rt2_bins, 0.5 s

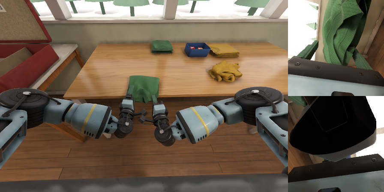R 550 -62 6, 99 13 -9, 9 2 100, 8. L 587 56 -1, 99 -13 -9, -9 2 -100, 98. Base. Head -1 50. Camera 218 -2 418, 65 -2 -76, -2 -100 0

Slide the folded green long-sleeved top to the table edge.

0 128 128 128 128 128 128 241 122 129 138 128 128 128 51 128 128 128 128 128
